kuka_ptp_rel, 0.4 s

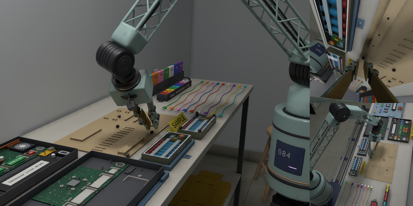R joints 13 46 95 -22 75 -40, 634 -264 871, -60 -24 -77, 58 -79 -20, 19. Torso joints 15. Base. Camera 1403 695 1299, -61 -74 -28, -78 63 2

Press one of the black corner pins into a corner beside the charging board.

PTP_REL {A1 -5.12, A2 5.27, A3 -2.22, A4 -9.26, A5 9.36, A6 11.39}
